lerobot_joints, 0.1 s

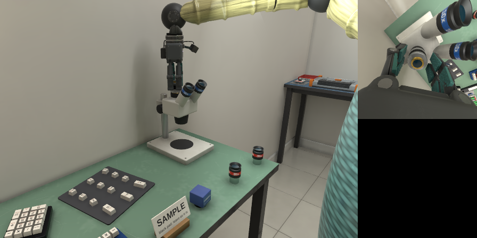R joints 122 25 63 88 -60 -80 2, 799 -42 264, 1 0 -100, -79 61 0, 58. Torso joints 514. Camera 41 452 465, 78 -52 -35, -56 -83 -2
{"j1.pos": 122.2, "j2.pos": 24.5, "j3.pos": 63.3, "j4.pos": 87.8, "j5.pos": -60.5, "j6.pos": -80.4, "j7.pos": 1.7, "grip.pos": 52, "t1.pos": 513.8}

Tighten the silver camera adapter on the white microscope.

{"j1.pos": 119.6, "j2.pos": 25.7, "j3.pos": 67.2, "j4.pos": 87.9, "j5.pos": -63.2, "j6.pos": -82.6, "j7.pos": -23.9, "grip.pos": 52, "t1.pos": 514.2}
